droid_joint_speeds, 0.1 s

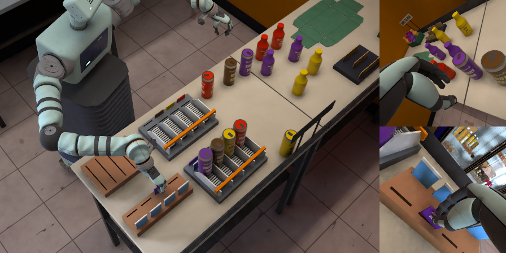R joints 84 70 -67 82 85 -76 76, 669 -351 71, 0 0 -100, 95 -30 0, 0, tips 13 33 104, 17 46 104, 4 44 103. L joints 120 88 -91 108 108 -101 110, 552 341 213, 0 0 -100, -83 -56 0, 23, tips 13 -22 104, 20 -57 105, 5 -57 105. Torso joints 176. Base. Camera 1129 -915 1511, -29 49 -82, 86 51 0

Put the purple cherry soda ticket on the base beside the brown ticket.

[0.26, 0.18, -0.01, 0.57, 0.24, -0.49, 0.52, 1.00, 0.000, 0.000, 0.000, 0.009, 0.003, 0.010, 0.000, 0.000, 0.000, 0.02, 0.00, 0.00, -0.01, 0.01, -0.01, 0.00, 0.72, 0.000, 0.000, 0.000, 0.000, 0.000, 0.000, 0.000, 0.000, 0.000, -0.005, 0.000, 0.000, 0.00]
